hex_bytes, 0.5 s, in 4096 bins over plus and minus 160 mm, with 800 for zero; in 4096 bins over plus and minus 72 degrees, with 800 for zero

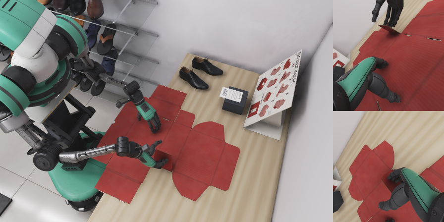R -9 1073 583, 61 42 67, 27 69 -67, 76, tips 15 1 124, 21 91 125, 4 94 125, -12 93 122, -28 94 107. L -93 1157 786, 2 100 -2, -72 3 69, 96, tips 16 10 123, 21 -104 125, 4 -103 125, -13 -107 121, -28 -103 103. Base. Camera 1952, 1 80 60, 100 -1 0

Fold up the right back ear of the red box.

6FC7D5A5E6DB6D76EB36B8008008008028107FC8008008008008008008008008008048067FE8008008000007FB7F980B7FF7F3805800800800800800800800800800800800800
